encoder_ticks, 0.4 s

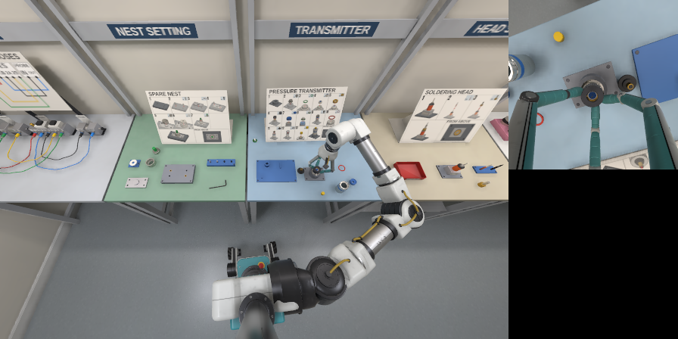R joints 78 69 -58 94 -96 106 168, 522 -392 922, 1 -1 -100, 82 57 0, 28, tips 0 -26 199, 8 17 197, -11 11 198. Torso joints 271. Base. Camera 132 -19 1775, 44 -5 -90, -11 -99 -1
2937,2828,1391,3122,952,3251,3963,28,0,-26,199,8,17,197,-11,11,198,271,0,0,2048

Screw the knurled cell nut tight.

2938,2827,1392,3121,952,3252,3963,13,0,-8,194,11,-6,194,-8,-1,195,271,0,0,2048
